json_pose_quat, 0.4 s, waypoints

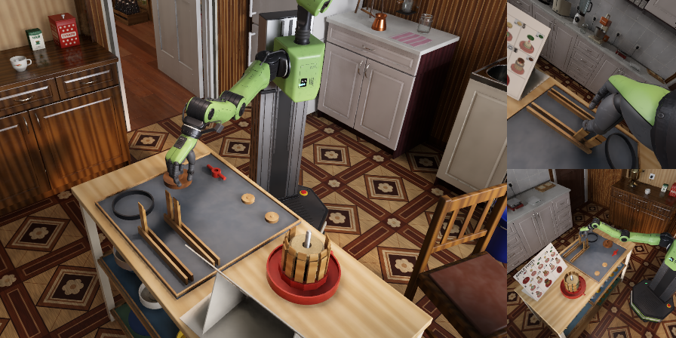R 590 -666 235, 13 1 -99, 45 -89 4, 15, tips 15 26 124, 16 68 125, 7 44 74, -10 40 66. Base. Camera 1675 -907 1093, -74 32 -59, 38 93 3
{"arm": {"position": [0.590, -0.666, 0.235], "rotation": [0.007, 0.971, 0.231, 0.063], "gripper": 0.015, "thumb": [0.015, 0.026, 0.124], "index": [0.016, 0.068, 0.125], "middle": [0.007, 0.044, 0.074], "ring": [-0.010, 0.040, 0.066]}, "base": [0.000, 0.000, 0.000]}

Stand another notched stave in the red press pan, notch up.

{"arm": {"position": [0.593, -0.663, 0.235], "rotation": [0.008, 0.971, 0.231, 0.062], "index": [0.015, 0.068, 0.125]}, "base": [-0.006, 0.000, -0.052]}
